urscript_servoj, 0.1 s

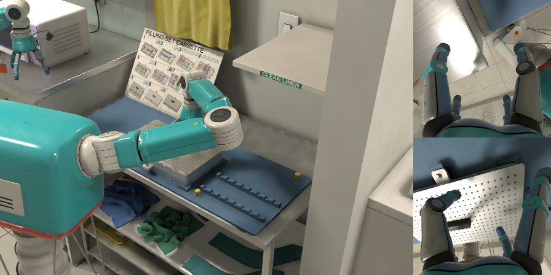R joints 82 92 -65 116 -74 89 32, 409 -373 856, -3 3 -100, -98 -20 2, 90, tips 0 -54 123, 95 0 110, 0 49 123, -97 0 108. L joints 100 69 -50 106 -65 114 -22, 410 249 1010, 0 0 -100, 0 -100 0, 126, tips 0 73 123, 73 0 123, 0 -73 123, -73 0 123. Torso joints 266. Base. Camera -911 -922 1789, 78 29 -55, 35 -94 0
servoj([1.4334, 1.6041, -1.1334, 2.0273, -1.2942, 1.5610, 0.5659]) # right
rq_move(74) # right
set_thumb([0.000, -0.054, 0.123]) # right
set_index([0.095, 0.000, 0.110]) # right
set_middle([0.000, 0.049, 0.123]) # right
set_ring([-0.097, 0.000, 0.108]) # right
servoj([1.7536, 1.1987, -0.8796, 1.8532, -1.1352, 1.9869, -0.3827]) # left
rq_move(0) # left
set_thumb([0.000, 0.073, 0.123]) # left
set_index([0.073, 0.000, 0.123]) # left
set_middle([0.000, -0.073, 0.123]) # left
set_ring([-0.073, 0.000, 0.123]) # left
set_torso([0.266])
set_base([0.000, 0.000, 0.0000])

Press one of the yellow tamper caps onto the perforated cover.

servoj([1.3669, 1.7143, -1.1374, 1.9025, -1.2611, 1.5268, 0.5764]) # right
rq_move(109) # right
set_thumb([0.000, -0.047, 0.123]) # right
set_index([0.096, 0.000, 0.109]) # right
set_middle([0.000, 0.037, 0.123]) # right
set_ring([-0.096, 0.000, 0.108]) # right
